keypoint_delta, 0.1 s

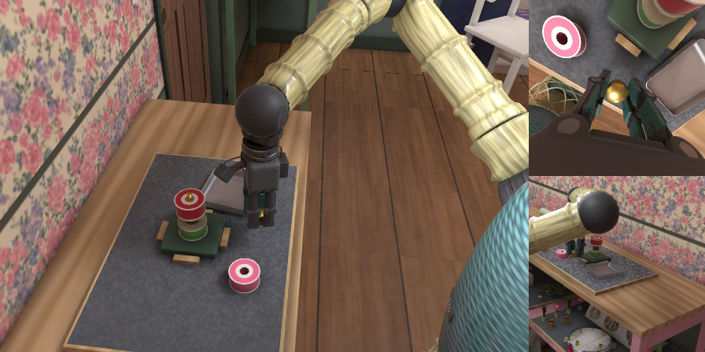R 4 641 628, -1 100 -1, -20 1 98, 31. Camera 730, 2 66 75, 100 -2 0

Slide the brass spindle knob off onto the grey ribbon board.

R508530500494499506509499492
